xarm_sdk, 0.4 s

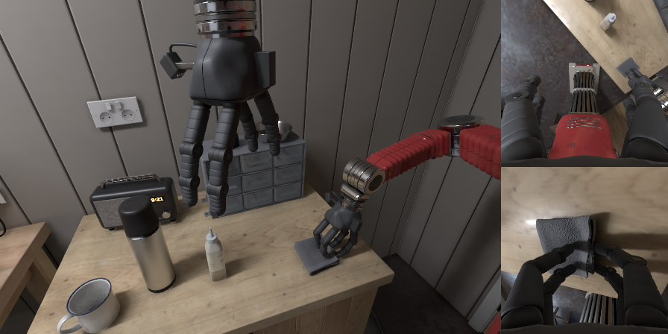R 380 -290 900, 20 20 -96, -67 -68 -28, 29, tips 19 -23 146, 18 23 147, -18 23 146, -18 -22 146. L 472 3 1295, 0 0 -100, 0 -100 0, 126, tips 18 74 147, 18 -74 147, -18 -74 147, -18 74 147. Camera 325 230 1445, 44 -76 -48, -88 -47 -5
right.set_servo_cartesian([380.4, -289.9, 900.5, -163.7, 0.0, -44.5])
right.set_gripper_position(197)
right.move_thumb(18.5, -22.6, 146.5)
right.move_index(18.4, 22.7, 146.5)
right.move_middle(-18.4, 22.5, 146.3)
right.move_ring(-18.4, -22.4, 146.4)
left.set_servo_cartesian([471.8, 3.1, 1295.3, -180.0, 0.1, 0.0])
left.set_gripper_position(850)
left.move_thumb(18.4, 74.0, 146.6)
left.move_index(18.4, -74.0, 146.6)
left.move_middle(-18.4, -74.0, 146.6)
left.move_ring(-18.4, 74.1, 146.5)

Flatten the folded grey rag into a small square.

right.set_servo_cartesian([383.5, -286.3, 903.3, -174.8, -0.1, -44.5])
right.set_gripper_position(199)
right.move_thumb(18.5, -23.1, 146.5)
right.move_middle(-18.4, 22.6, 146.2)
left.set_servo_cartesian([471.7, 3.1, 1295.3, -180.0, 0.0, 0.0])
